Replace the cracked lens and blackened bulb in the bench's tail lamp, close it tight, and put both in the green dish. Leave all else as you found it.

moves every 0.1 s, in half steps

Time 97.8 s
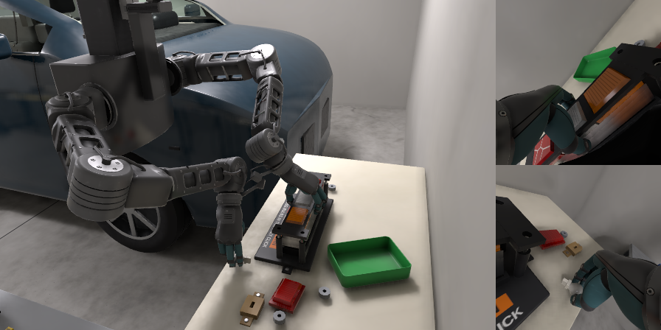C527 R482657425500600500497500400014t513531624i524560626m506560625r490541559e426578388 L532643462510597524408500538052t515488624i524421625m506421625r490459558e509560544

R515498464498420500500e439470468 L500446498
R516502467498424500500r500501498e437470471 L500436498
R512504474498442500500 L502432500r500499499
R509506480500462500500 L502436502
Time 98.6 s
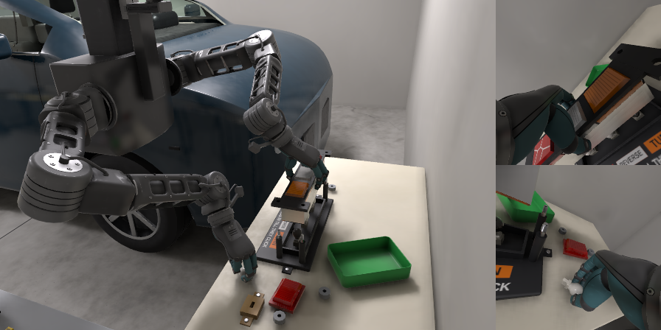C527 R486661417500600500554500416014t513531624i524560626m506560625r490542556e412573381 L532624462510597524408500538052t516488624i524420625m507420625r490458556e508550547

hold
hold
L512492510t500472495i499515498r499499500
L526488525
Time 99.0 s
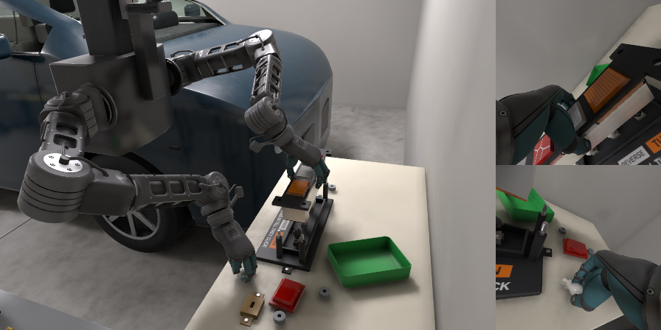C527 R485661417500600500554500416014t513531624i524560626m506560625r490542556e412573381 L533623463510597524408500538052t515488624i524420625m507420625r490457556e509550548

L546490542500500498500
L562496556
L574498568e513496565
Rt506528489i497482493r500501500 L583498575e510492569
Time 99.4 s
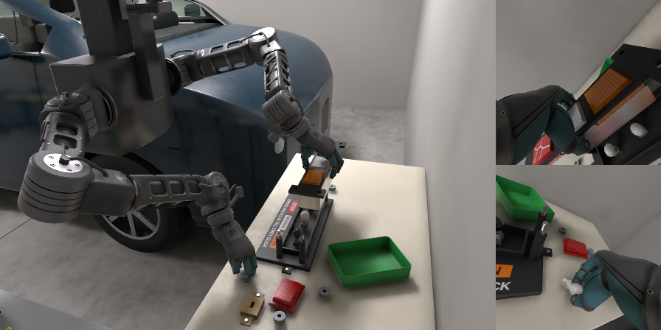C527 R485661417500600500554500416014t513531624i524560626m506560625r490543556e412573381 L546623476511596524408501538052t514488624i524421625m507421625r489457556e511549559

L586496579
L586498579t502471495
L586498579
L584500579e502506558
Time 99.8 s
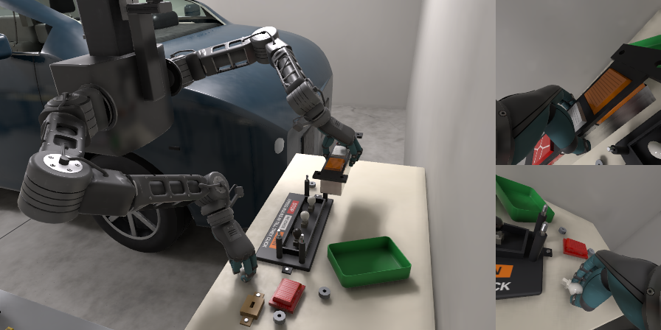C527 R485661417500600500554500416014t514531624i525560626m506560625r490543556e412573381 L564623493511596524408501538052t514488625i524421625m507421625r489457556e513550574

L581512575e501510548
L577528570e501518538
L567550561e504530528
L560564554e505534518
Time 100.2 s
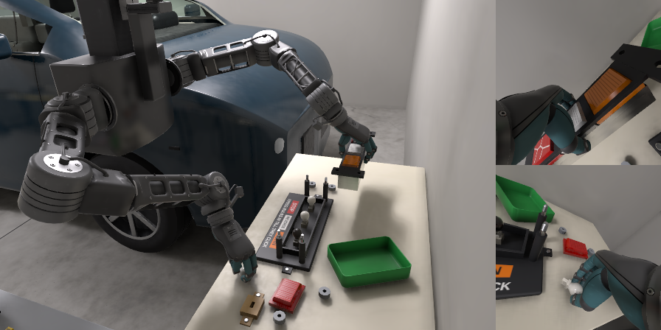C527 R485661417500600500554500416014t514531624i525560626m506560625r490543556e412573381 L579630507511596524408501538052t514488625i524421625m507421625r489457556e513554582

L553570547t503471494
L549568546
L544554538
L536544529
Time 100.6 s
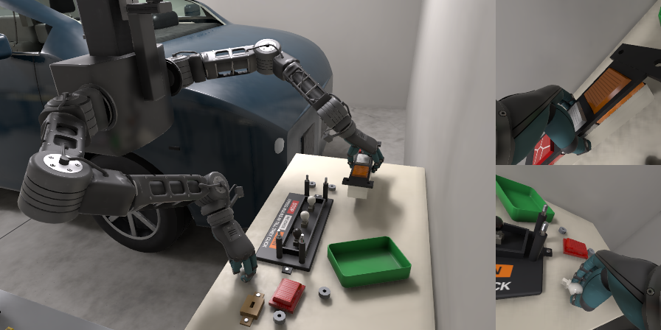C527 R485661417500600500554500416014t514531624i525560626m506560625r490543556e412573381 L589644516511596524408501538052t515488625i524421625m507421625r489457556e514562584

L525532519
L516522514
L509508507
hold
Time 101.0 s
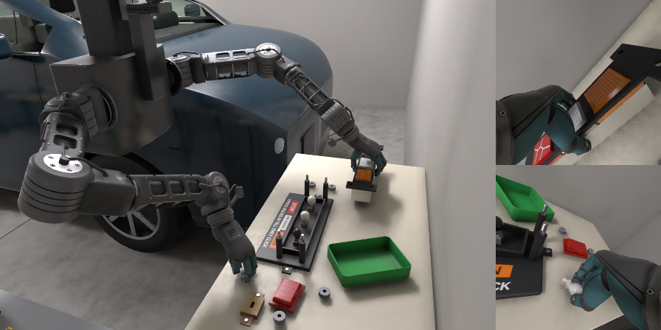C527 R485661417500600500554500416014t514531624i525560626m506560625r490543556e412573381 L592648519511596524408501538052t515488625i524421625m507420625r489457556e514565584

hold
hold
hold
Rt504521493i496486495m500492497 L500498500
Rt501507498i499495498m500497499
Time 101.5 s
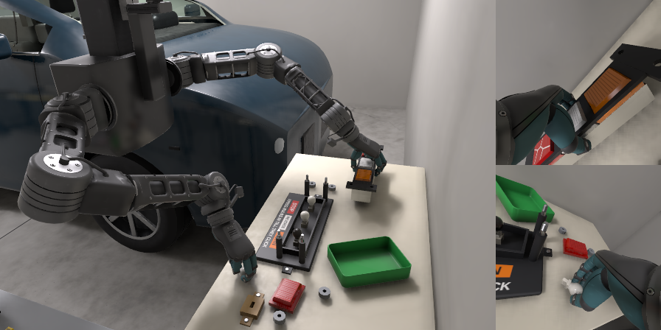C527 R485661417500600500554500416015t514530624i524561626m506560625r490543556e412573381 L591648518511596524408501538052t515488625i524421625m507420625r489457556e514565584

Rt500499500i500501500m500501500
R502496500t500497500i501503500m500503500
R502472502t500496500i500505500m500505500
R507444503500498500500t501485500i500518499m500517500r500498504
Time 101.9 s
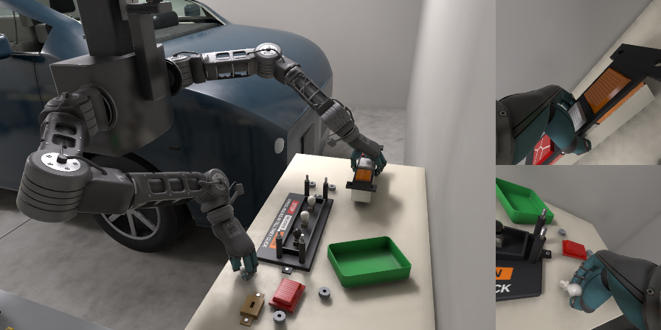C527 R486657417500600500554500416024t514526625i525565626m506564625r490543556e411573381 L591648519511596524408501538052t515488625i524421625m507420625r489457556e514566584

R524422515500488500500t501487500i499516499m500515500r500497506e500466498
R544412528500476500500t501492500i499510499r500497507e513458504
R565408543500468500500r500499506e528460510
R576418552500464500500e541464516 Le500496500
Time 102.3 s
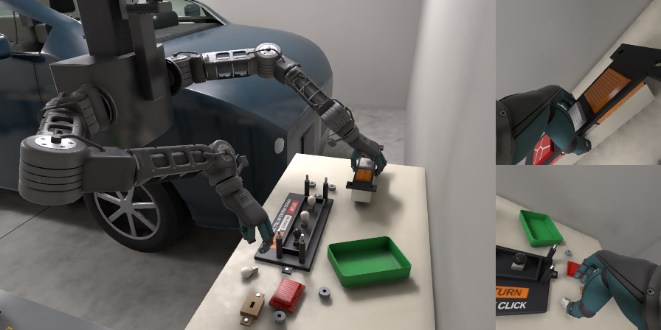C527 R496640424500600500568500427048t515515625i524578625m507578625r490540564e413565382 L592648518511596524408501538052t515488625i524421625m507420625r489457556e514565584

R589442560500456500500e558474526
R598468565500450500500r500500501e563482527
R594506563500452500500e563502529
R581528555500458498500e561512534
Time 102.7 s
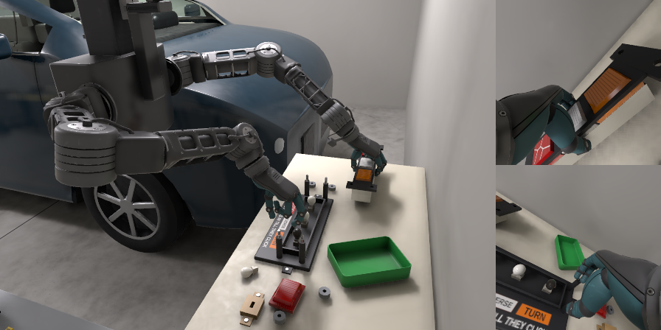C527 R515635436500600500588500453048t515515625i524578625m507578625r490540566e426561387 L592648518511596524408501538052t515488625i524421625m507420625r489457556e514565584

R553542535500472500500
R527540516500486500500
R509526505
R502512502
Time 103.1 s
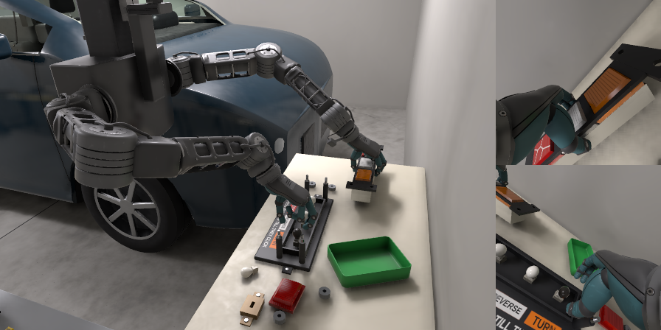C527 R520642440499600500592500462048t515515625i524578625m506578625r490540566e432565391 L591648518511596524408501538052t515488625i524421625m507420625r489457556e514565584

R502502500
hold
hold
R500502500
hold
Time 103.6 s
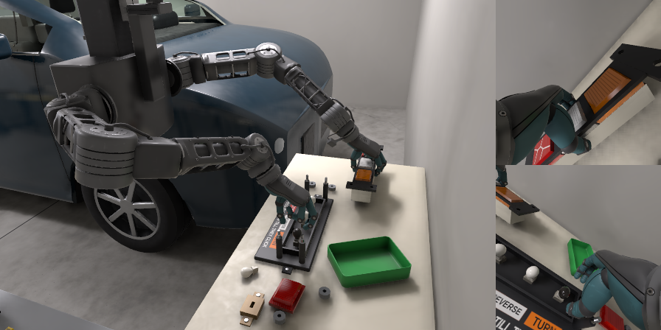C527 R520642440500600500592500461048t515515625i524578625m506578625r490540566e432565391 L591648518511596524408501538052t515488625i524421625m507420625r489457556e514565584

hold
R505516505t500506500i499495500m500495500
R508532511
R508542513500498500500i500495500m500495500
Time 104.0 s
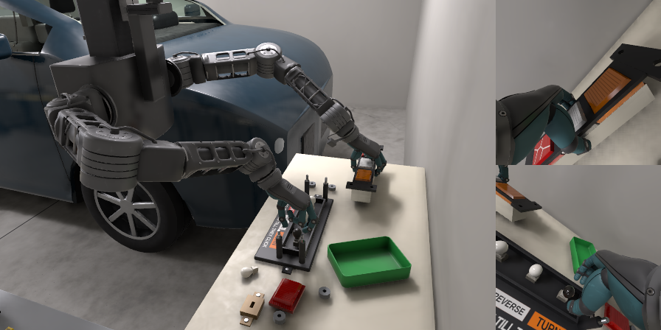C527 R521646442500600500592500462039t515520625i523574625m506574625r490540566e434567392 L591648518511596524408501538052t515488625i524421625m507420625r489457556e514565584

R505540507t500505500i500495500m500495500
R502536502t500505500i500495500m500495500e509514507
R502528500i500495500m500495500e507506505
R502516500t500505500i500495500m500495500e502504502
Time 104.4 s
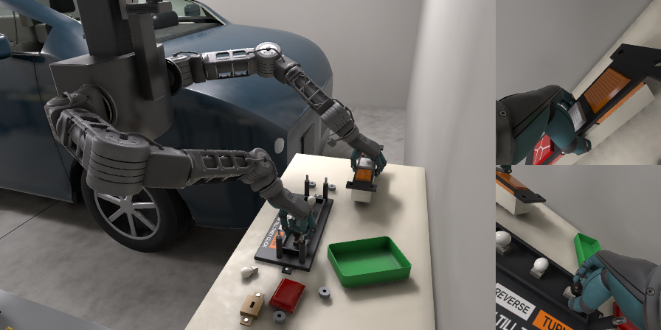C527 R521653442500600500593500462028t515525625i524568625m506568625r490540566e436570394 L591648518511596524408501538052t515488625i524421625m507420625r489457556e514565584

Rt500505500i500495500m500495500
R500500500t500505500i500495500m500495500
R500500500500502500500t500505500i500495500m500495500
Rt500505500i500495500m500495500
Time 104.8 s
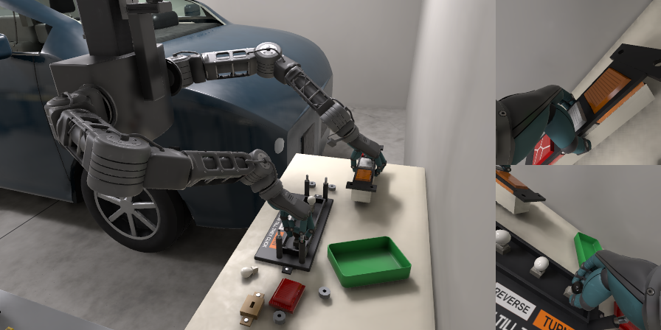C527 R521653442500600500592500462016t515531625i524563626m506562625r490540566e436571394 L591648518511596524408501538052t515488625i524421625m507420625r489457556e514565584

R500500502500500500500t500505500i500500499m500495500
Rt500507498i499496499m500497499
Rt502521492i498489496m499491495r500500498
Rt503526488i498485495m499488493r500500497
Rt503524490
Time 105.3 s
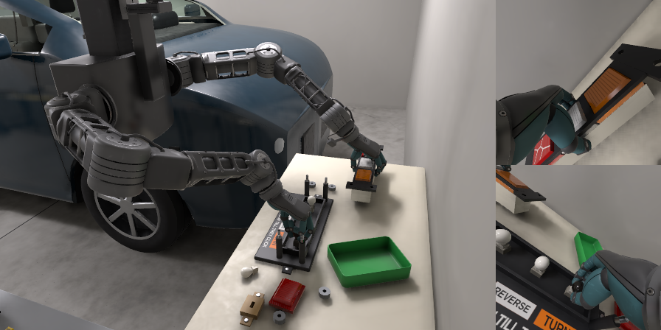C527 R521654442500600500592500462010t515535624i524562625m506560625r490540564e436571394 L591648518511596524408501538052t515488625i524421625m507420625r489457556e514565584

Rt503524490i497485495m500488495r500500497
Ri497485495r500500497
R504494501
R504492501r500500497
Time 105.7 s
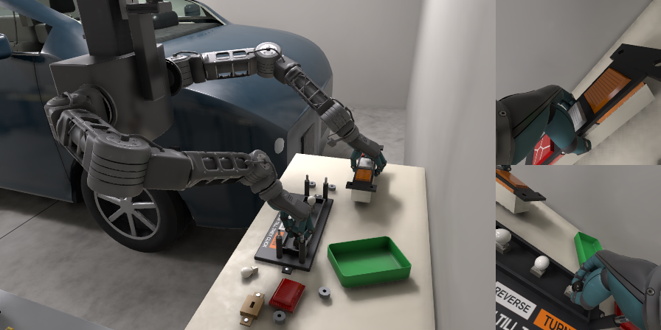C527 R521654442500600500592500462010t515535624i524561625m507559625r490540560e436571394 L591648518511596524408501538052t515488625i524421625m507420625r489457556e514565584

Rt504528488i497484494m499487493
Rt504531486i497482493m498485492r500501497
Rt505534483i496480492m498483491
hold
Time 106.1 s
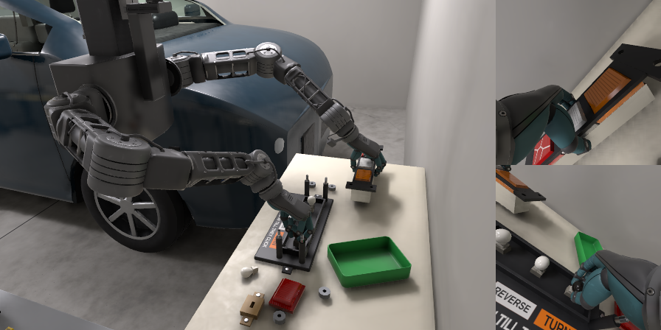C527 R521654442500600500592500462009t514535624i525560625m505559625r490541557e436571394 L591648519511596524408501538052t515488625i524421625m507420625r489457556e514565584

R504488501r500501499
R502476500
R502464500
R500462498t505531485i497480491r500501499
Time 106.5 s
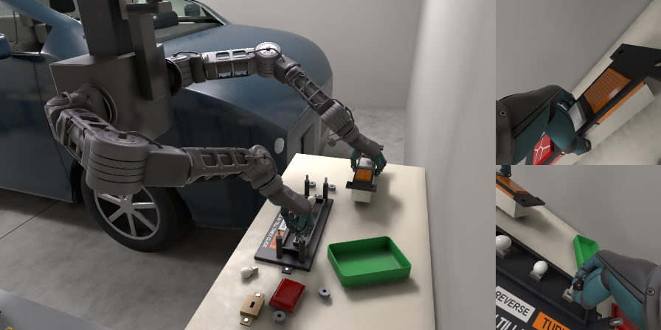C527 R522650442500600500592500462007t515537623i523561626m504558624r490542556e435569393 L592648518511596524408501538052t515488625i524421625m507420625r489457556e514565584

R498464498
R498460498
R500466500e493480495
Re498486498
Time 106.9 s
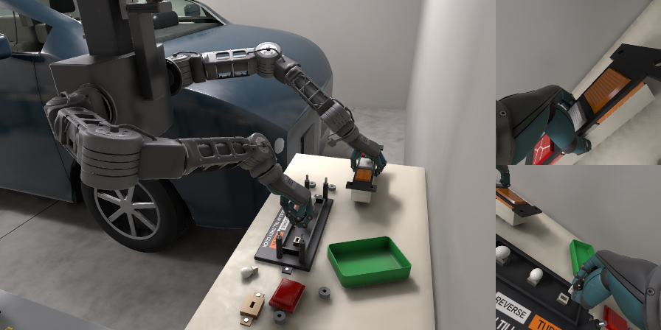C527 R521642442500600500592500462007t515537623i523561625m504558624r490543555e434566392 L591648518511596524408501538052t515488625i524421625m507420625r489457556e514565584

hold
hold
R500498500
hold
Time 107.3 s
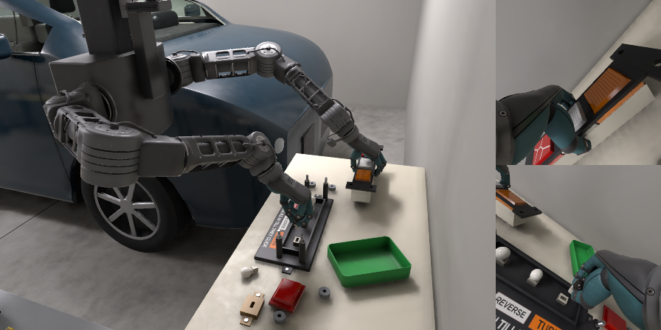C527 R521642442500600500592500462007t515537623i523561625m504558624r490543555e434565392 L591648518511596524408501538052t515488625i524421625m507420625r489457556e514564583

hold
R500502498t503530485i497479491
hold
hold
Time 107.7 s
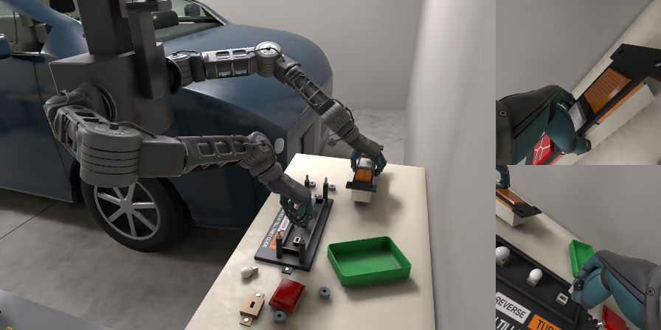C527 R521642442500600500592500462007t515537623i521561625m504557624r490543555e434565392 L591648518511596524408501538052t515488625i524421625m507420625r489457556e514564583

hold
R523492505513512490500t502527488i500481493m502487493
R546486512523524479500t500520492i501485495m502491495
R572486520534534469500t499513496i501488496m501494497
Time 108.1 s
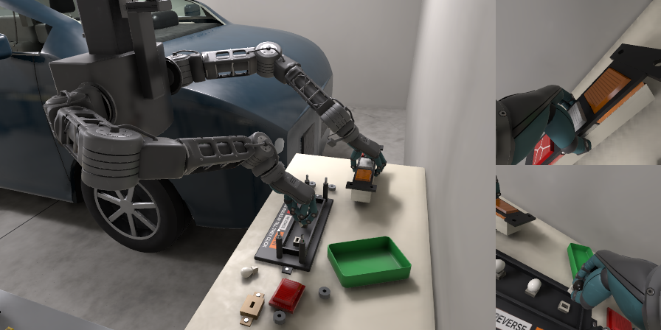C527 R526640443507599508589497454008t515537623i523561626m506558625r490543555e434567393 L591648518511596524408501538052t515488625i524421625m507420625r489457556e514564583

R588496524541542462500t498509497i500491497m500495498e527546522
R593524527542548452500t499505499i499494498m500498500e533570532
R587550528537550446500t501505499i499496499m500499500e536592543
R575564528531546449500t502504499m500499500e536602555
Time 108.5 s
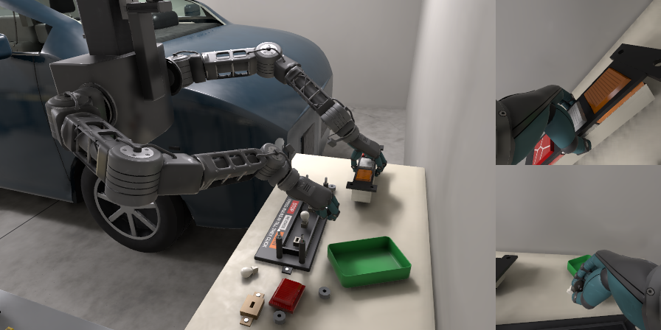C527 R545644449542587526567489426007t512535624i523559625m506557624r490543555e441581399 L592648518511596524408501538052t515488625i524421625m507420625r489457556e514565584

R566562525526538456500t502504499i499497499m500500499r500500501e533592562
R547554518516526467500t502503499
R525550508507516481500i500497499m500501500r500500502
R508540501t502502499r500499502
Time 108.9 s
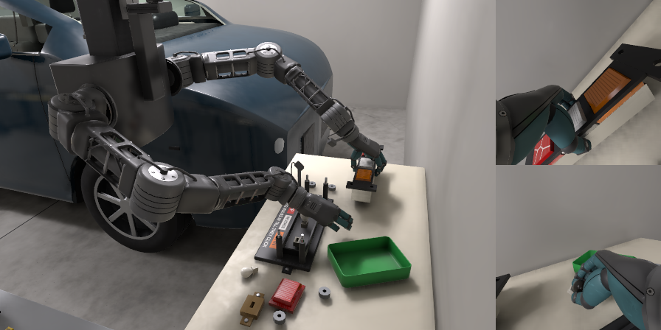C527 R556655453566571525547487413009t513535624i523559625m506558624r490543557e446596410 L592648519511596524408501538052t515488625i524421625m507420625r489457556e514565584

R497534496
R493526495i499498499r500499502
R491524495
hold
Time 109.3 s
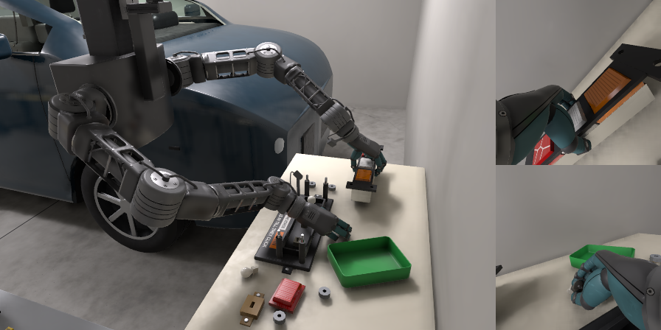C527 R555661452567570524546486413009t514535624i523560625m506559624r490542559e445600411 L591648518511596524408501538052t515488625i524421625m507420625r489457556e514565584

Rr500500501
Rt501502500
hold
Rt501501500i500498500
